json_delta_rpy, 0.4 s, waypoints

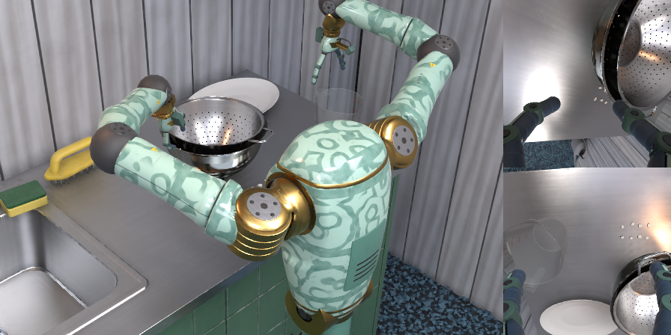R 341 -364 279, 0 0 -100, 0 100 0, 83, tips 0 -50 96, 0 49 97. L 456 -13 210, 16 -43 -89, 30 -84 46, 36, tips 0 23 96, 0 -24 97. Camera -670 877 1156, 58 -57 -58, -70 -72 1

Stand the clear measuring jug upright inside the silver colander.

{"right": {"position": {"x": 0.1, "y": 0.3, "z": 0.2}, "rotation": {"roll": -0.1, "pitch": -0.1, "yaw": 0.0}}, "left": {"position": {"x": -42.7, "y": 60.4, "z": 28.4}, "rotation": {"roll": 10.1, "pitch": 4.2, "yaw": 1.0}, "grip": 0.43, "thumb": {"thumb_x": 0.0, "thumb_y": 0.9, "thumb_z": -0.7}, "index": {"index_x": 0.0, "index_y": 0.7, "index_z": -0.2}}}
